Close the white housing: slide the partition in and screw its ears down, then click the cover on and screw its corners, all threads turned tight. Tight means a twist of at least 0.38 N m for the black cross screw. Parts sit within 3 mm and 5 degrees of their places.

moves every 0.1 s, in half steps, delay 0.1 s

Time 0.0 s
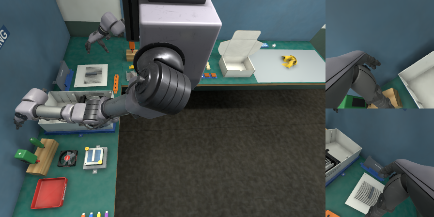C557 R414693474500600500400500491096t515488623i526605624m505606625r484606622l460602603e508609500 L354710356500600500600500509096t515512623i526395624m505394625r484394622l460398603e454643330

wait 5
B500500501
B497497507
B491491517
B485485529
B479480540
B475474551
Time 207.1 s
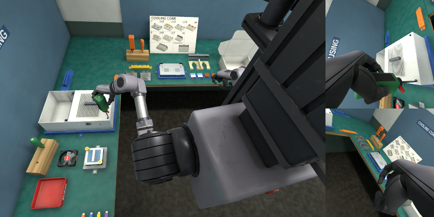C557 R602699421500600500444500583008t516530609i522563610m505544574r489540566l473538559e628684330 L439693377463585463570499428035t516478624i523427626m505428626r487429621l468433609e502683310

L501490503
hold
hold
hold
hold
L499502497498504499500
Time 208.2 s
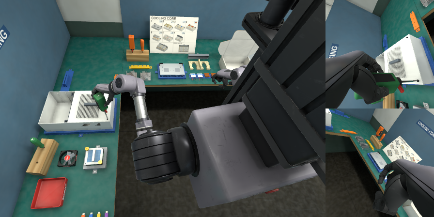C557 R602699421500600500444500583008t516530609i522563610m505544574r489540566l473538559e628684330 L439692376460585465563497422035t516478624i523427626m505428626r487429621l468434609e501683308

hold
hold
hold
L502500501i497532488m500516494l499503500
L502502501
L500506500t507448472r500506499l499503499
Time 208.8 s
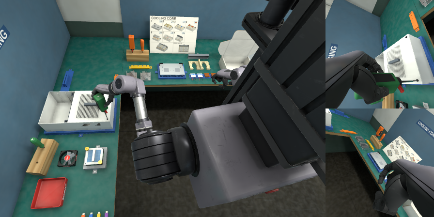C557 R602699421500600500444500583008t516530609i522563610m505544574r489540566l473538559e628684330 L439693376460585465563497422035t517478624i523427626m505428626r487429621l468434609e501683307

L500506500l499503499
L500506500l499503500
L502508501r500506499l499501500
L500512500l499502500
L500518500l499503500
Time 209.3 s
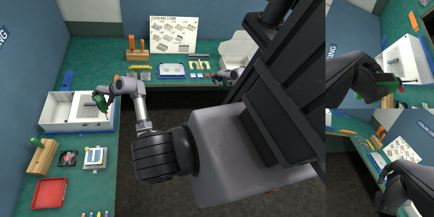C557 R601699421500600500444500583008t516530609i522563610m505544574r489540566l473538559e628684330 L439694377460584465563498422035t517478624i523427626m505428626r487430622l468434609e501684307

L501522498r500507498l499503500
L502524497l499503500
L503524495t506448473m500517494l500504499
hold
hold
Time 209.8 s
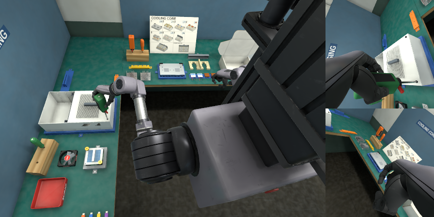C557 R601699422500600500444500583008t516530609i522563610m505544574r489540566l473538559e628684330 L439695377460584465564498423035t517478624i523427626m505429625r487430621l468435609e502683307

hold
hold
hold
hold
hold
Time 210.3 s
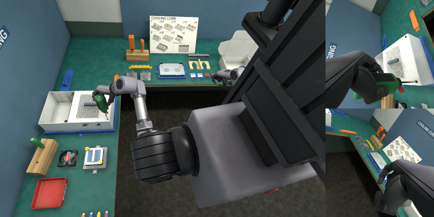C557 R601699422500600500444500583008t516530609i522563610m505544574r489540566l473538559e628684330 L439695377460584464564498423035t517478624i523427626m505429625r487430621l468435609e502684307

hold
hold
hold
hold
hold
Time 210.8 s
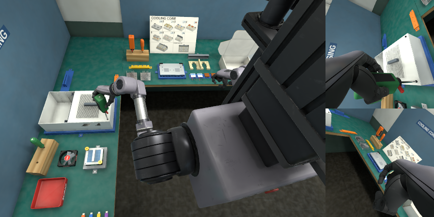C557 R601699422500600500444500583008t516530609i522563610m505544574r489540566l473538559e628684330 L439696377460584464564498423035t517478624i523427626m505429625r487430621l468435609e502684307

hold
L500520496
hold
L500522496
hold
L502524497
hold
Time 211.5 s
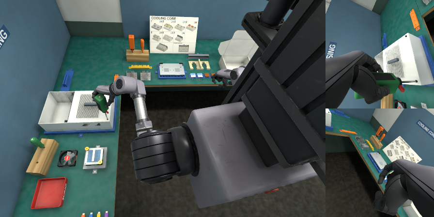C557 R601699422500600500444500583008t516530609i522563610m505544574r489540566l473538559e628684330 L439695377461585464565497424035t520477623i523426626m505429626r487431621l468436609e501683307

hold
L500518496500496500500
L499512497500486500500
L498504499500478500500
L497496498502474501500
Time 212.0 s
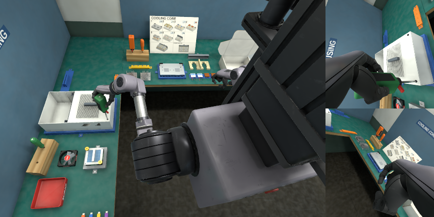C557 R602699422500600500444500583008t516530609i522563610m505544574r489540566l473538559e628684330 L439695377464585460571497430035t518477624i523427626m505428626r487430621l468435609e501683309

L496492500502472501500
L494490501502476501500
L496492502500484500500
L499494502500490500500
L499496502499494502500
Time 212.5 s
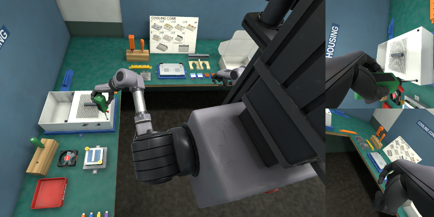C557 R602699421500600500444500583008t516530609i522563610m505544574r489540566l473538559e628684330 L438694377473585454584497445035t518478624i523427626m505428626r487430621l468435609e499680315

L499496502499494502500
L499498502500494500500
hold
L500498500500498500500t506448473l500502500
L500498500
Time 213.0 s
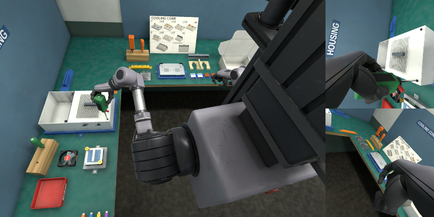C557 R602699421500600500444500583008t516530609i522563610m505544574r489540566l473538559e628684330 L438694377475585453586498450035t518478624i523427626m505428626r487430621l468435609e499679317

hold
hold
L489490495499500497500
L477484488499498497500
L454482472499494497500
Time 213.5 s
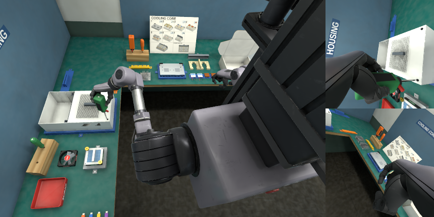C557 R602699421500600500444500583008t516530609i522563610m505544574r489540566l473538559e628684330 L437693376476585453586496450035t519478624i523427626m505429626r487431621l468435609e498679317

L435490458499492497500
L419496445500490500500
L415500440500490500500
L413502439500490500500
L413502439500490500500
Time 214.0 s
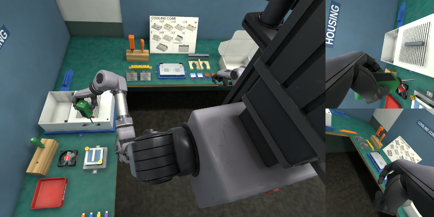C557 R602699421500600500444500583008t516530609i522563610m505544574r489540566l473538559e628684330 L419692363481585451590495457035t519478624i523427626m505429626r487431621l468435609e481679309

L413502439500488500500
L413502439499488502500
L415502440499490502500
L413502439500490500500
L413502439500490500500
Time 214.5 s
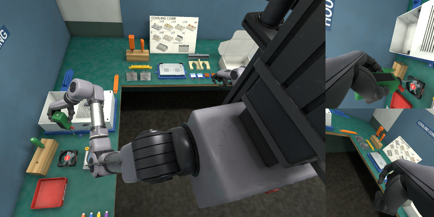C557 R602699421500600500444500583008t516530609i522563610m505544574r489540566l473538559e628684330 L394693345487585449594495467035t519478624i523427626m505429626r487431621l468435609e455671290

L414502442502490501500
L415502440502490501500
L415502440499490502500
L415504440499490502500
L415508443500490500500
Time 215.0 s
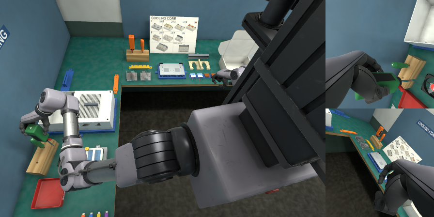C557 R602699421500600500444500583008t516530609i522563610m505544574r489540566l473538559e628684330 L371694330492585448597495476035t519478624i523427626m505429626r487431621l468435609e440659278

L417514441
L423520446501498503500
L437530454
L456538469
L478538486500500500500
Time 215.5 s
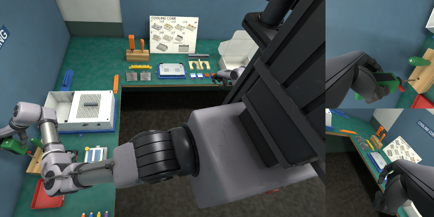C557 R602699421500600500444500583008t516530609i522563610m505544574r489540566l473538559e628684330 L353701316493585448598495480035t519478624i523427626m505429626r487431621l468435609e436654276

L492530497t506448472l499502500
L499516502
hold
Lm500516494l499500500
hold
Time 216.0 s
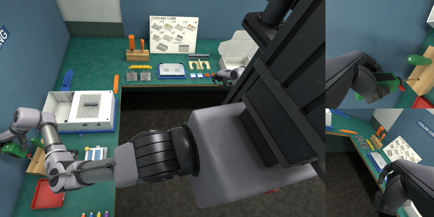C557 R602699421500600500444500583008t516530609i522563610m505544574r489540566l473538559e628684330 L352705316493585448598495480035t520477624i523426626m505429626r487431621l468436609e437656278

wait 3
L497496501
hold
Lt503449472l499501500
hold
hold
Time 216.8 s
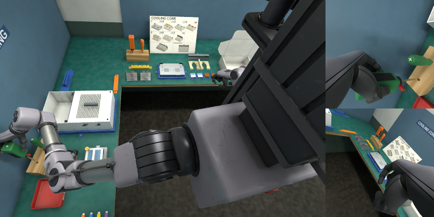C557 R602699421500600500444500583008t516530609i522563610m505544574r489540566l473538559e628684330 L352705316493585448598495480035t520477624i523426626m505429626r487431621l468436609e437655278

L500506500
L498516499498502499500
L498526499
L498528499498502499500
L500534500
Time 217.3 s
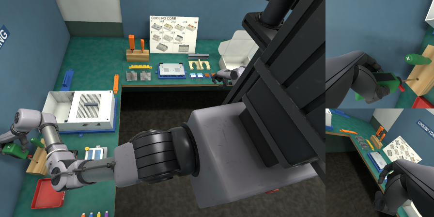C557 R602699421500600500444500583008t516530609i522563610m505544574r489540566l473538559e628684330 L352708315493585448598495479035t520477624i523426626m505429626r487431621l468436609e438657280

L499538502
L501548503
L502554501
L500550500
L500540500
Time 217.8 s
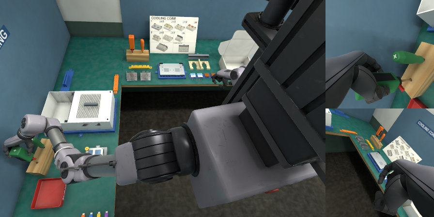C557 R602699421500600500444500583008t516530609i522563610m505544574r489540566l473538559e628684330 L352721315493585447597494478035t520477624i523426626m505429626r487431621l468436609e443661288

L499528502
L500516500
hold
hold
hold
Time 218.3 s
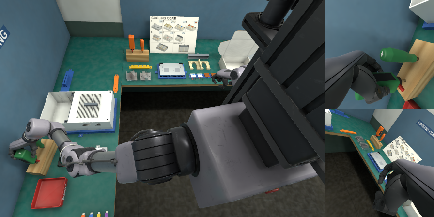C557 R602699421500600500444500583008t516530609i522563610m505544574r489540566l473538559e628684330 L352727315493585447597494478035t520477624i523426626m505429626r487431621l468436609e444662291

L499500502t502458483i498525492m500512496r500504499
Lt500485497i499509499m500504499r500502500
Lt500501500i500499500m500499500r500499500l500499500
hold
Li500499500m500499500r500499500l500498500
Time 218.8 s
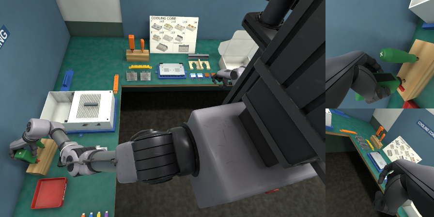C557 R602699421500600500444500583008t516530609i522563610m505544574r489540566l473538559e628684330 L352727316493585447597494478039t520480624i523425626m505427626r487430621l468435609e444662292

Lt500499500m500499500r500499500
Lt500502499i500498500m500497500r500497500l499497500
Lt498506499i501494499m500494499r499493500l498492500
Lt497508500i501492499m500492500r499490500l497487500
Lt497508501i501492500m500491500r499489500l497487500
Lt497506501i501494500m500493500r499492500l498490500
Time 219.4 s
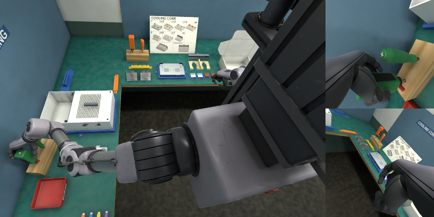C557 R602699421500600500444500583008t516530609i522563610m505544574r489540566l473538559e628684330 L352727316493585447597494478056t517488624i524416626m505418626r486419621l465421609e444662292

Li500498500
Lt499500500i500501500m500500499r500499500
Li500502500m500501500
Li500502500m500501500
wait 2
L501484498
L501464498
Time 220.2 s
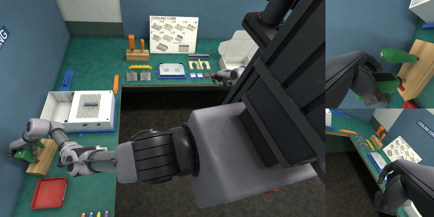C557 R602699421500600500444500583008t516530609i522563610m505544574r489540566l473538559e628684330 L352726316493585447597494478060t515491624i524416626m505415625r486415621l464416609e444662290

L501442498
L502428501
L504414500
L511410502
L534420503
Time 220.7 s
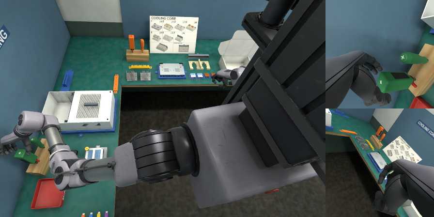C557 R602699421500600500444500583008t516530609i522563610m505544574r489540566l473538559e628684330 L353707316493585447597495478060t515491624i524416626m505415625r486415621l464416609e438656277

L557438504
L564458504
L557470504
L534484503
L512496500
